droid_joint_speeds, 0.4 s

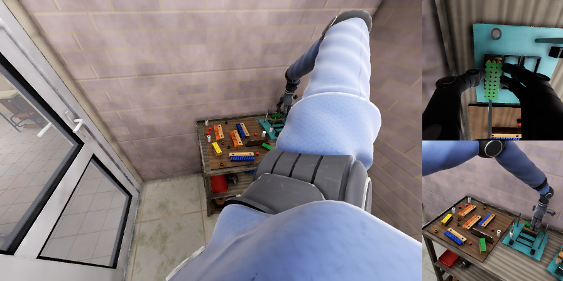R joints -31 111 -37 61 -27 45 -55, 370 -1137 82, -1 1 -100, -80 60 1, 27, tips 0 -24 176, 15 26 178, -15 25 178. Torso joints 716. Base. Head -46 44. Camera 110 -71 735, 49 -51 -71, -72 -69 0

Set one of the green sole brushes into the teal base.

[0.00, -0.01, 0.00, 0.02, 0.04, -0.03, -0.04, 0.92, 0.000, 0.000, 0.000, 0.000, 0.000, 0.000, 0.000, 0.000, 0.000, 0.000, 0.000, 0.000, 0.000, 0.00, 0.00]
